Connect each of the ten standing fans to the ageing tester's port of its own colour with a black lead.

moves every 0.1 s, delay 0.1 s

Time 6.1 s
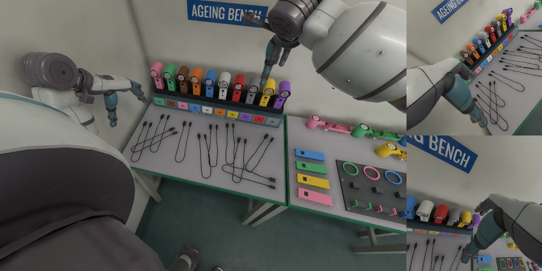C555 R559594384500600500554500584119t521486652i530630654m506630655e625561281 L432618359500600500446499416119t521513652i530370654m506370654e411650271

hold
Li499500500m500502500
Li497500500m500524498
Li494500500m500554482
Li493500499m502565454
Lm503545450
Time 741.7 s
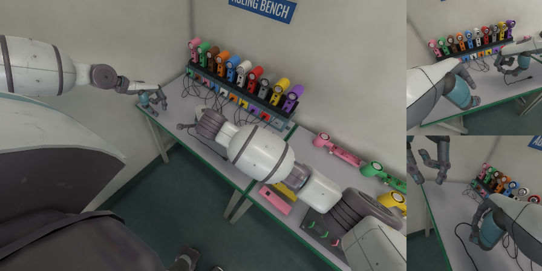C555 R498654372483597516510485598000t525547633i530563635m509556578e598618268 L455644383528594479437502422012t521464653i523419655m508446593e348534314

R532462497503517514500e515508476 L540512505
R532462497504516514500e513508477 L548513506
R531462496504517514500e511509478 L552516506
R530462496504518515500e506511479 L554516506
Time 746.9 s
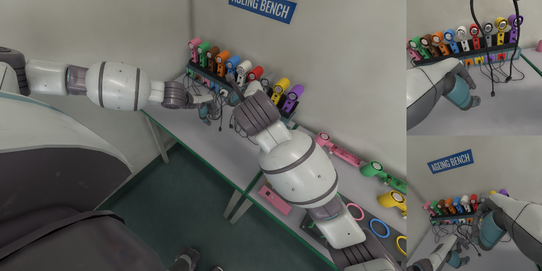C555 R527612371456571555578500563000t525547633i530563635m509556578e598631250 L511657380532594489461503408012t521464653i523419655m508446593e375568342

L523510480501486500500
L521515488
L515516493
L508513495
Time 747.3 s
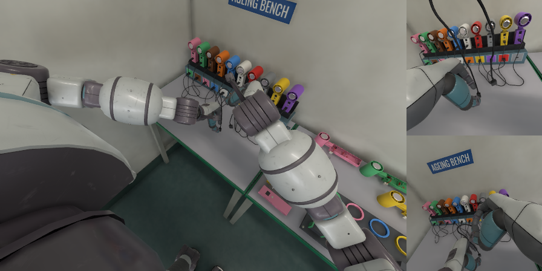C556 R527612371456571555578500563000t525547633i530563635m509556578e598631250 L518662374533594494472504404012t521464653i523419655m508446593e382579343

L502507494
L498503493
L496501492
L497500493
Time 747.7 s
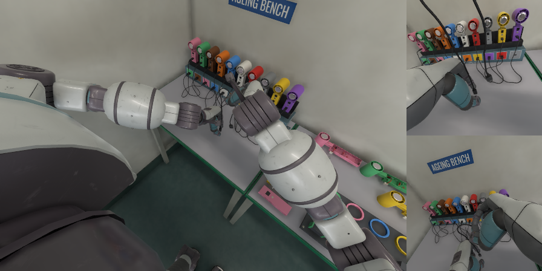C555 R527612371456571555578500563000t525547633i530563635m509556578e598631250 L519664372533594494472504404012t521464653i523419655m508446593e382580343

L498500496
hold
hold
hold
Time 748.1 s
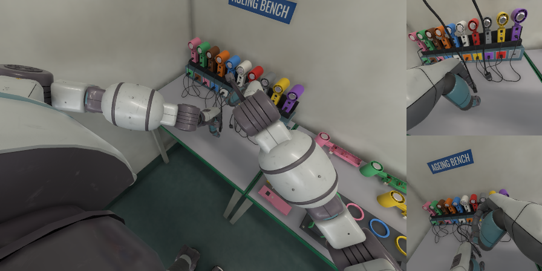C555 R527612371456571555578500563000t525547633i530563635m509556578e598631250 L518664371533594494472504404012t521464653i523419655m508446593e382580343

L500499502500499500500t500497500i501505500
L501499503t500495500i501506500
L501498504499499499500t500495500i501506500
L501499504t500495500i501506500
L501498504t500496500i501506500
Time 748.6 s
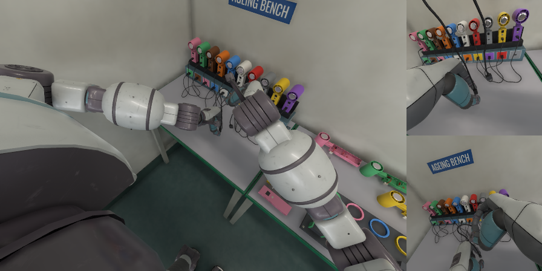C555 R527612371456571555578500563000t525547633i530563635m509556578e598631250 L518663372534594494473503404004t522460653i524426655m508446593e382580343

L502498503499500500500t500496500i501506500
Lt499495500i500506500
Li500505500
Lt501495498i501507497m500500499
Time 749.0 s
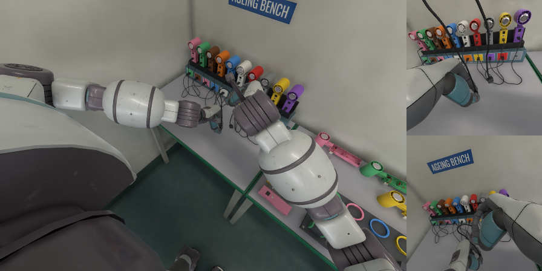C555 R527612371456571555578500563000t525547633i530563635m509556578e598631250 L519663373534594493473502404000t521456654i524431656m508446593e382579343

Lt502489496i502512495m500500496
Lt502483494i503516493
Lm500500496
Li503516494m500500496
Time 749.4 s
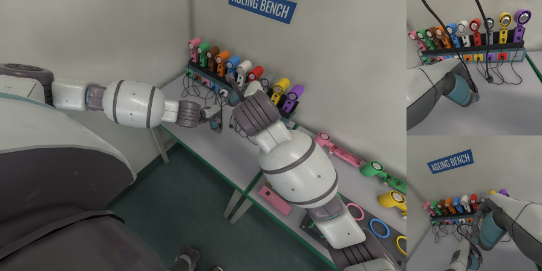C555 R527612371456571555578500563000t525547633i530563635m509556578e598631250 L519663373534594493473502404000t521455653i525433655m508446589e382579343

R503502498500498500500 L501499501501502501500m500500496
R509507493500494500500 L504496501504506505500m500500496e506496507
R517513488500490500500 L509493502507512510500
R524518484500487500500 L515490502510517514500m501500496
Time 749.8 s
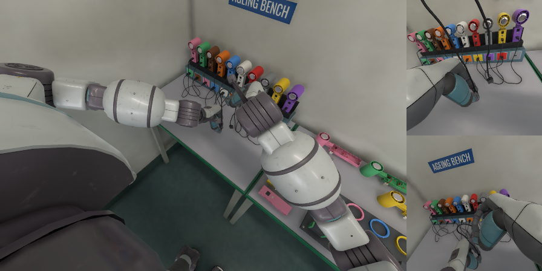C556 R529614369453571553575500567000t525547633i530563635m509556578e604631244 L520662373530595494468504405000t521455653i526433655m508446584e385578345

R528521482500486501500e540489457 L518488503512521518500
R529524481500485501500e542485455 L518486504514525521500t503484495m500500497
R529526482500486501500e539483456 L519486504514527523500m500499498
R529528483500487500500 L519488504515527524500
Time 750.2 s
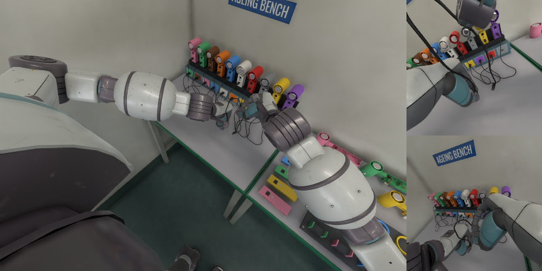C555 R539623362444571543561500580000t525547633i530563635m509556578e619626228 L525657375504600506439508421000t521454653i526433655m509445580e395577353

R529528485500489500500 L520488504515528523500
R529530487500491501500 L519490503515528523500e536491520
R528531490500493501500 L518490503515528523500e537489520
R529531494500494501500 L518491504516527524500e537489518
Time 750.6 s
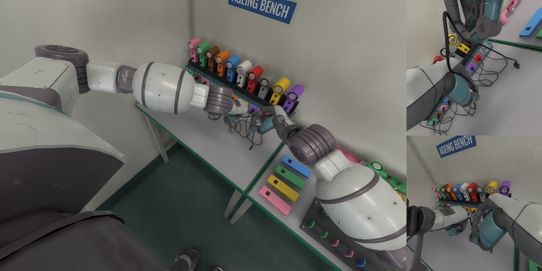C555 R550634356438571534549500587000t525547633i530563635m509556578e629620214 L532652378479593531412497452000t521454653i526433655m509445579e410574361

R530530499500496500500 L517493505515527524500e537489516
R531527505500498500500 L517494505515527523500e535488514
R529529510 L515497505515528523500e533488513
R526526518 L514498506515528523500e532488511
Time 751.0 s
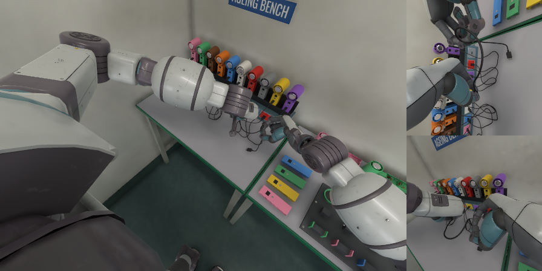C555 R562647356437571531544500590000t525547633i530563635m509556578e633615210 L538649381469574560405473485000t521454653i526433655m509445579e424569368

R523522525 L514497508515527523500e531486510
R520519530 L514499508515527523500e530486508
R516520529 L513502509515528524500e528486507
R513515526 L512505511515528524500e526486506
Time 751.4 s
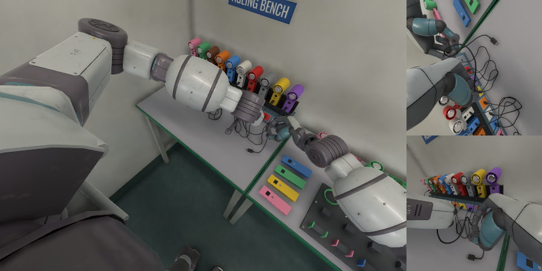C555 R571656366436570531544500590000t525547633i530563635m509556578e633614218 L544647385477549584418443511000t521454653i526433655m509445579e436564371

R509511520 L512506512515527523500e524486506
R507507514 L512507513515527523500e523486505
R504504509 L512507515515527523500e522485504
L513507517515528523500e521483504
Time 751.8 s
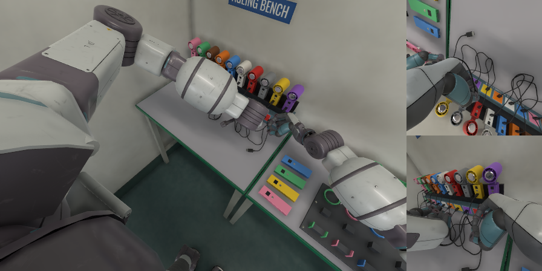C556 R574660374436570531544500590000t525547633i530563635m509556578e632613224 L550649391501525597449417522000t521454653i526433655m509445579e445558373

L515509520514526522500e522484503
L520510527513523520500e525486502
L525508531510518515500e526489501
L526508531e524495500
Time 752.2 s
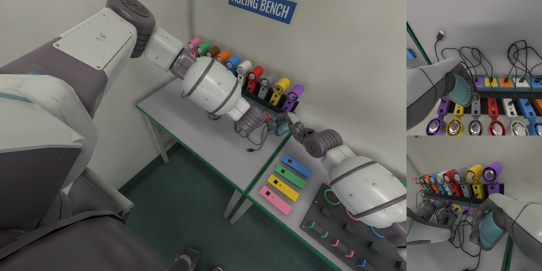C555 R575660375436571531544500590000t525547633i530563635m509556578e632614224 L557651399528511595480404517000t521454653i526433655m509445579e453554374

R500502500 L522506526501503502500
L517502519
L510501512499500500500
L505501505
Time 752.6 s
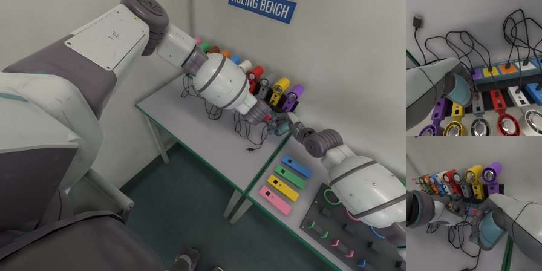C556 R575660375437571531544500590000t525547633i530563635m509556578e632614224 L567654410535509593488402514000t521454653i526433655m509445579e461553374

hold
hold
hold
hold
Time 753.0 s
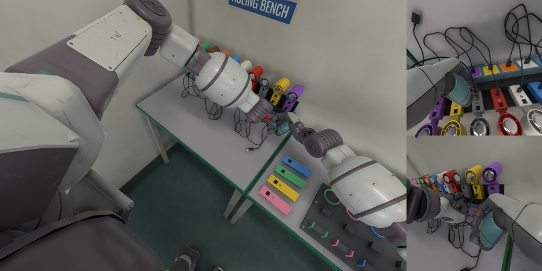C555 R575660375437571531544500590000t525547633i530563635m509556578e632614224 L568654411535510593488402515000t521454653i526433655m509445579e462553374

hold
hold
hold
hold
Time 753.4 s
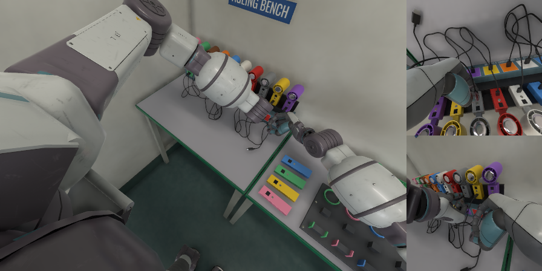C555 R575660375437571531544500590000t525547633i530563635m509556578e632614224 L568654411535510593488402515000t521454653i526433655m509445579e462553374

hold
hold
hold
L500500500500501499500
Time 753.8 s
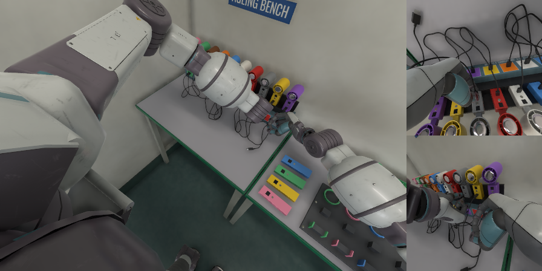C555 R575660375437571531544500590000t525547633i530563635m509556578e632614224 L568654411535510593488402515000t521454653i526433655m509445579e462553374

L500499500500502498500
L500499500500503498500
L501499500500503498500
L502499501500502498500
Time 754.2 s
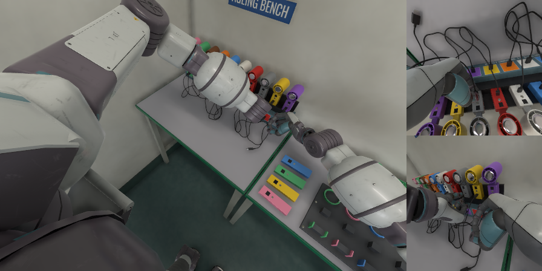C555 R575660375437571531544500590000t525547633i530563635m509556578e632614224 L568654411538509592486402515000t521454653i526433655m509445579e459553374

L503499501
L502499501500501499500
L502500501
L501500502
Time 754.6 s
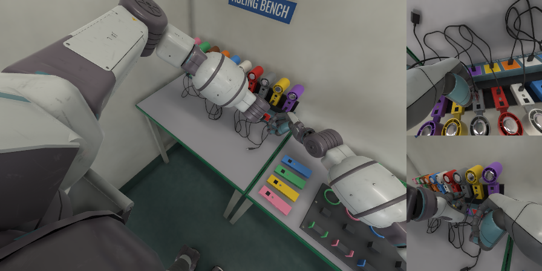C555 R575660375437571531544500590000t525547633i530563635m509556578e632614224 L569653411540509591485402516000t521454653i526433655m509445579e459553374

L502500503
L502500503
L503500502
L502500502
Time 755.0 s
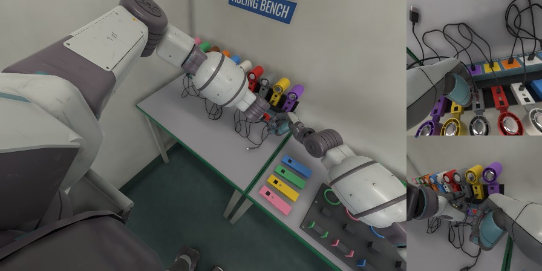C555 R575660375437571531544500590000t525547633i530563635m509556578e632614224 L570654412540509591485402516000t522454653i526433655m509445579e459553374

L502499503
L502500504
hold
L502500503
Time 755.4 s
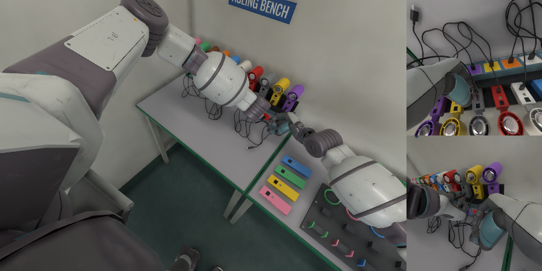C555 R575660375437571531544500590000t525547633i530563635m509556578e632614224 L570654413540509591485402516000t522454653i526433655m509445579e460553374

hold
hold
hold
L502500503502500502500
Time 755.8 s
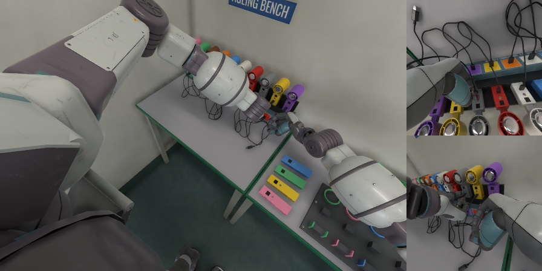C555 R575660375437571531544500590000t525547633i530563635m509556578e632614224 L570654413540509591485402516000t522454653i526433655m509445579e460553374

L503500503503500503500t502477491i503524490
L503499503499500499500t503476491i504525489
L502499504495500495500t503476491i503525489m500500499
L501499504499500499500i502525488
